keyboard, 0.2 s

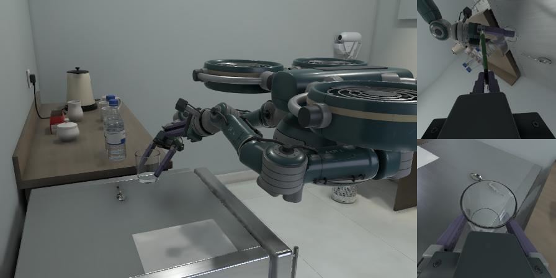R -191 440 1048, -46 63 -63, -81 0 59, 74. L -107 280 955, -65 35 67, -24 74 -63, 8. Camera 473, 0 30 95, 100 -1 0

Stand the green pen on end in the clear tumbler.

R> x6 L> a11 r10 w14 k5 e4 j12 x3
